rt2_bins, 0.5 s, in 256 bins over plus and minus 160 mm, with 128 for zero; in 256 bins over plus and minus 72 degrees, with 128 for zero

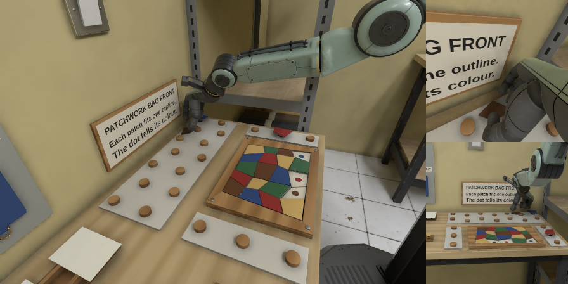R 708 -310 19, 36 8 -93, 26 -96 2, 25, tips 22 25 128, 22 87 130, 8 52 90, -13 48 80. Base. Camera 606 403 384, 2 -85 -53, -100 1 -4

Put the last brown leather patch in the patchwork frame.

0 129 130 118 128 127 127 197 128 128 128 128 128 128 128 128 128 128 128 128 128 128 128
